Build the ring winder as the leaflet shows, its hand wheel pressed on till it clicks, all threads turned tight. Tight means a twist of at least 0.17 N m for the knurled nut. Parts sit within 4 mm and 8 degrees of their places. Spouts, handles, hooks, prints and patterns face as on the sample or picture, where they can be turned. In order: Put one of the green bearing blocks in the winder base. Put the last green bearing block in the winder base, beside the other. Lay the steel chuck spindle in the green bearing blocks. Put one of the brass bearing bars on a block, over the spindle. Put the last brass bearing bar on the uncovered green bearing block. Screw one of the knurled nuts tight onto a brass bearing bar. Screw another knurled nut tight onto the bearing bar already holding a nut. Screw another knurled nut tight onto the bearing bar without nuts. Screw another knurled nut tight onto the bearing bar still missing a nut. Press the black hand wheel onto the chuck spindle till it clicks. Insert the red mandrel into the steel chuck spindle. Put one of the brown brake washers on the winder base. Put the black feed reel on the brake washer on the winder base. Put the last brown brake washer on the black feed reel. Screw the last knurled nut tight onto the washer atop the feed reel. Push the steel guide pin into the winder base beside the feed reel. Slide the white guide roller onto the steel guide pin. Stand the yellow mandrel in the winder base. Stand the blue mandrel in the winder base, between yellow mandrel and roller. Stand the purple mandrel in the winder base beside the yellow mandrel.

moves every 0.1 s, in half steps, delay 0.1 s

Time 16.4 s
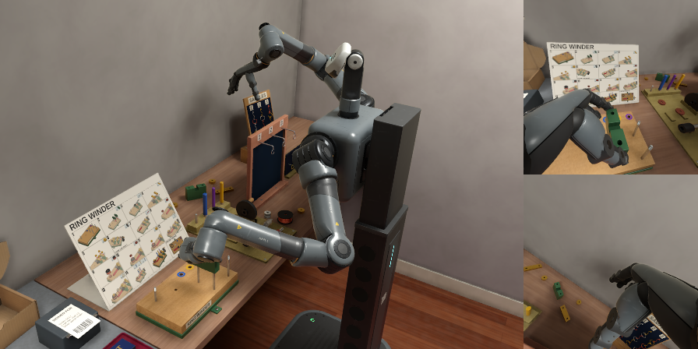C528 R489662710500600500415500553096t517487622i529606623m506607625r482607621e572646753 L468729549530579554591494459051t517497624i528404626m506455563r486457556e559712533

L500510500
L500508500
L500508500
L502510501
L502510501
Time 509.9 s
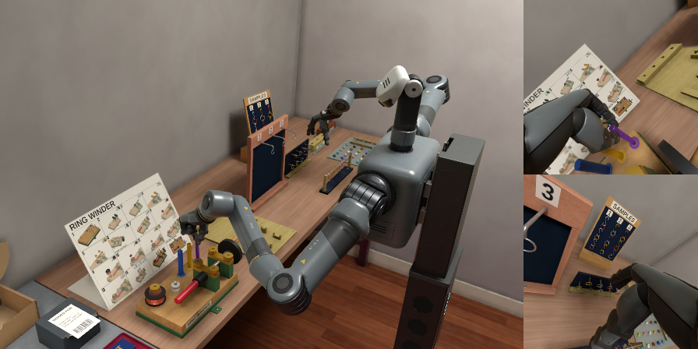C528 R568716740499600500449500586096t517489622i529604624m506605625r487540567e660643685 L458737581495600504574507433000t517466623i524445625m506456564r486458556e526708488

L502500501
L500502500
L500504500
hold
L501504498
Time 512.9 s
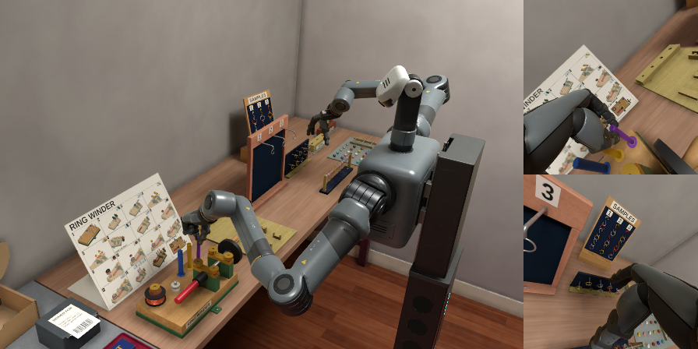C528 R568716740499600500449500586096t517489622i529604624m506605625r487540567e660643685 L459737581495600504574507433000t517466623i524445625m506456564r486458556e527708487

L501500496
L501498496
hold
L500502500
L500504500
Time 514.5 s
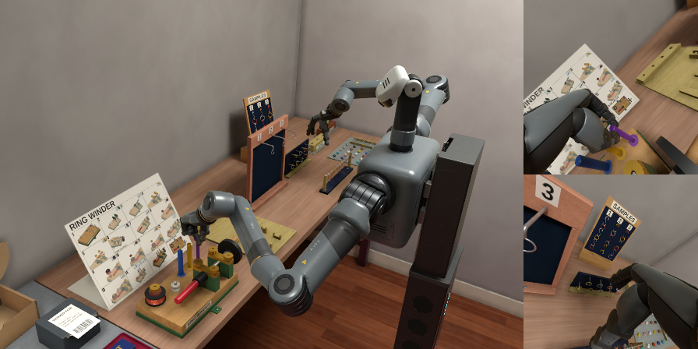C528 R568717740499600500449500586096t517489622i529604624m506605625r487540567e660643685 L459736580495600504574507433000t517466623i524445625m506456564r486458556e527708487

L498500499
L498502499
L500504500
L500506500t503485495
L498506499
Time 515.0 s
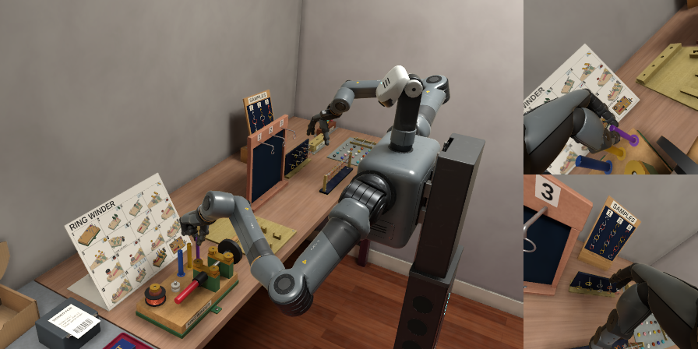C528 R568716740499600500449500586096t517489622i529604624m506605625r487540567e660643685 L458737580495600504574507433000t517466623i524445625m506456564r486458556e527708487

L501506498
hold
L496502499
hold
L498502499
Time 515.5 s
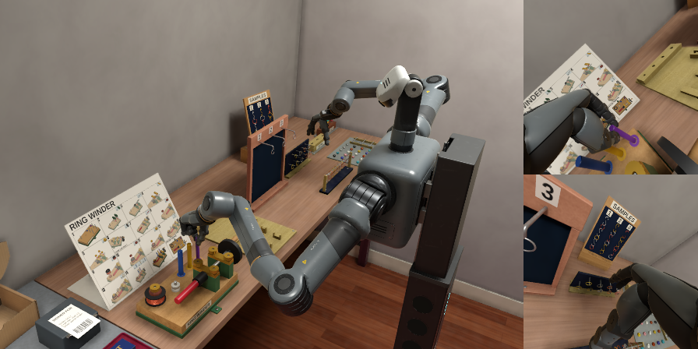C528 R568716740499600500449500586096t517489622i529604624m506605625r487540567e660643685 L458737580495600504574507433000t517466623i524445625m506456564r486458556e527708487

L497500500
hold
L496498499
L497496500
L499498502
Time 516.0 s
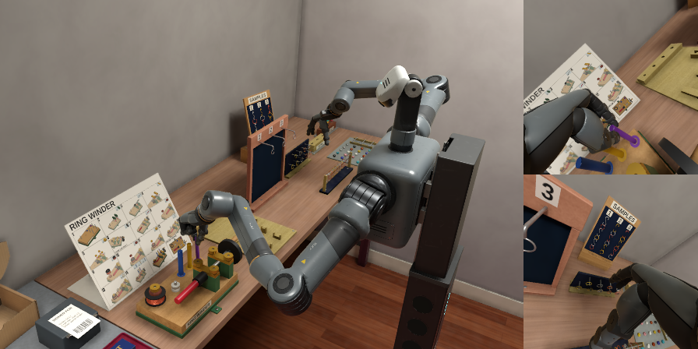C528 R568717740499600500449500586096t517489622i529604624m506605625r487540567e660643685 L458736580495600504574506433000t517466623i524445625m506456564r486458556e527708487

L498502499
L498504499
L501506498
hold
L498508499
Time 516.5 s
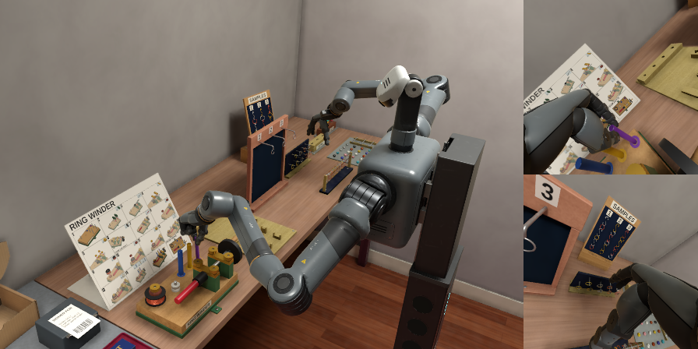C528 R568716740499600500449500586096t517489622i529604624m506605625r487540567e660643685 L458737581495600504574507433000t516466623i524445625m506456564r486458556e527708488

L498506499
L500504503
L499504502
hold
hold
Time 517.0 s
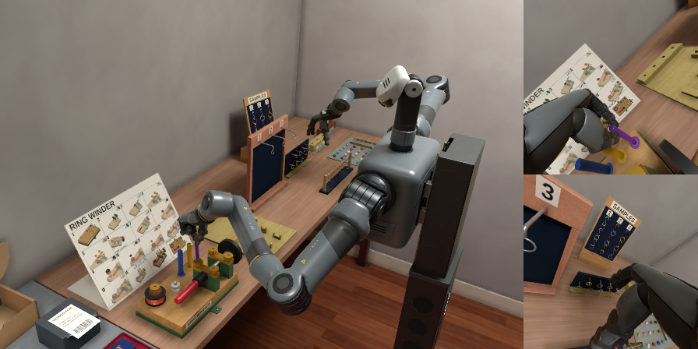C528 R568716740499600500449500586096t517489622i529604624m506605625r487540567e660643685 L457737581495600504574507433000t516466623i524445625m506456564r486458556e526708488

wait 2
L502504501
L502500504
L502502504
L500500503
L502498504
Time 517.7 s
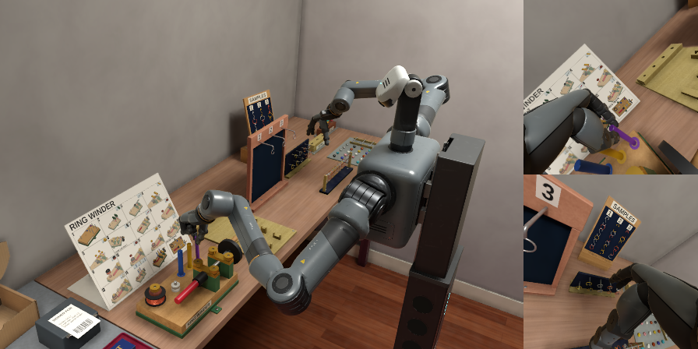C528 R568716740499600500449500586096t517489622i529604624m506605625r487540567e660643685 L458737581495600504574507433000t516466623i524445625m506456564r486458556e526708488

hold
hold
L502496501
L502498501
L500502500
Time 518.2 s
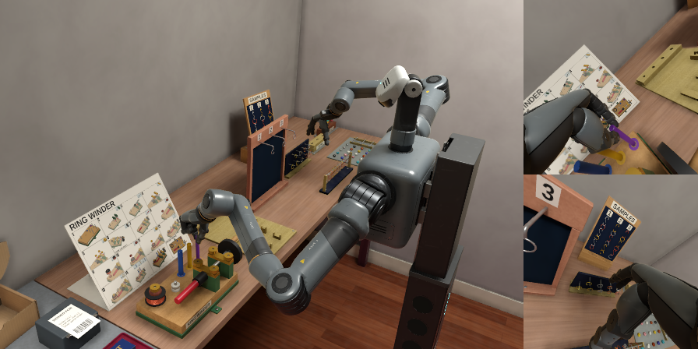C528 R568716740499600500449500586096t517489622i529604624m506605625r487540567e660643685 L458736582495600504574507433000t516466623i524445625m506456564r486458556e526708489

L500506500
L500506500
L500506500
hold
L500506497
L501504498
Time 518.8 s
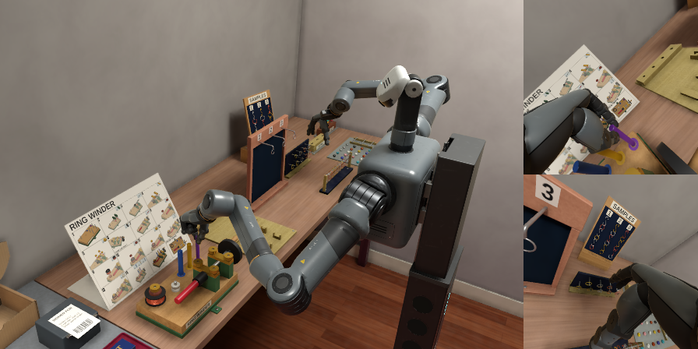C528 R568716740499600500449500586096t517489622i529604624m506605625r487540567e660643685 L458737582494600504574507433000t516466623i524445625m506456564r486458556e526709489

L502502501
L502502501
L503502500
hold
hold
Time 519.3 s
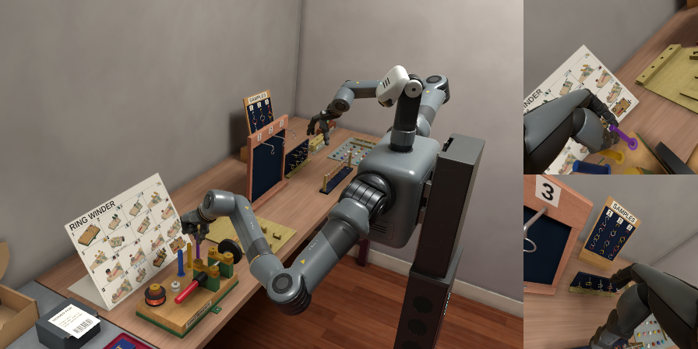C528 R568716740499600500449500586096t517489622i529604624m506605625r487540567e660643685 L459737582495600504574507433000t516466623i524445625m506456564r486458556e526709488

Lt506486496
hold
hold
hold
hold
hold
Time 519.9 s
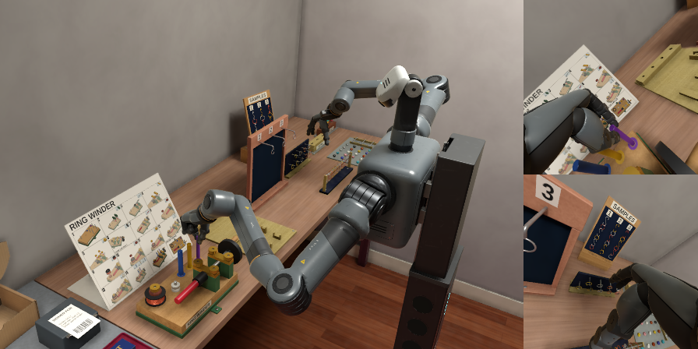C528 R568716740499600500449500586096t517489622i529604624m506605625r487540567e660643685 L459737582495600504574507433000t517466623i524444625m506456564r486458556e526709488

hold
Lt503489497i499510496
Lt501497499i500503499
Lt500501500i500499500
Lt500502500i500499500
Lt500502500i500498500
Lt500502500i500498500
Lt501506500i501492500m500500502r500501502
Lt501505500i501493500m500500506r500501505
Lt500502500r500502507
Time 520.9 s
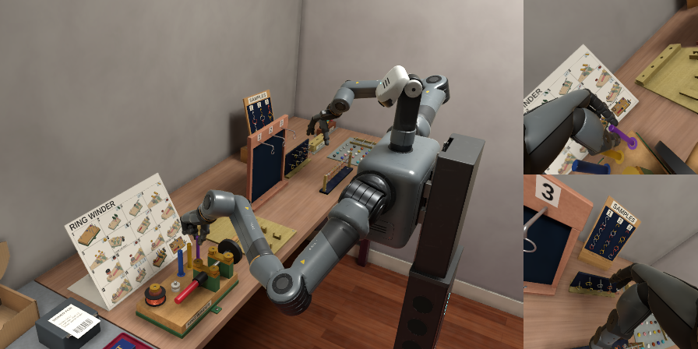C528 R568716740499600500449500586096t517489622i529604624m506605625r487540567e660643685 L459737582495600504574507433006t516470623i525440625m506456564r487458557e526709488

Li500499500m500500506r500502506
L500496500t500499500m500500505r500501505
L500486500m500501505
L502474494r500500502
L507462475
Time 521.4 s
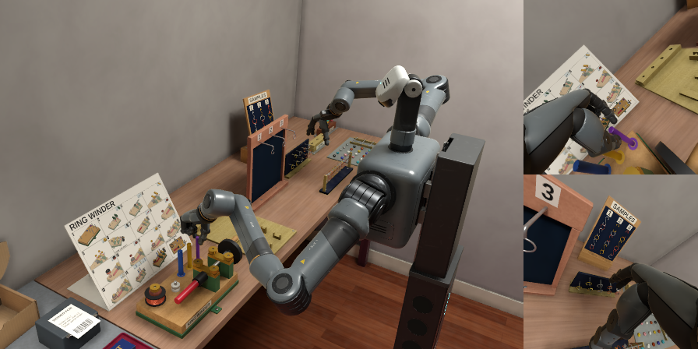C528 R568716740499600500449500586096t517489622i529604624m506605625r487540567e660643685 L459736582495600504574507433010t517472623i525436625m506456573r487460565e526708488

L513458450498504499500t500503500i500497500r500500501
L520464425498508499500t500508500i501492500
L525472408498510499500t500514500i501486500
L526476404500512497500t500517500i502483500
L526478404498512496500
